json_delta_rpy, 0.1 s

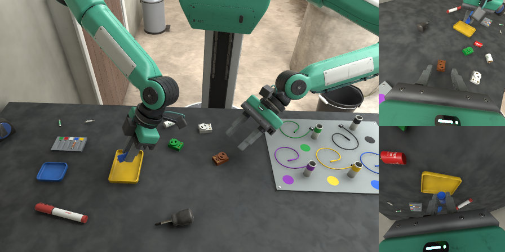R 701 -164 61, 26 -41 -87, 82 57 -2, 20. L 590 116 69, 50 -59 -63, -76 -65 0, 50. Camera 1131 93 643, -69 -14 -71, -21 98 1

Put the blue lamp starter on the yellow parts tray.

{"right": {"position": {"x": 0.3, "y": -1.2, "z": -4.5}, "rotation": {"roll": -1.1, "pitch": -1.3, "yaw": -0.3}, "grip": 0.00}, "left": {"position": {"x": -6.1, "y": 7.2, "z": 12.0}}}
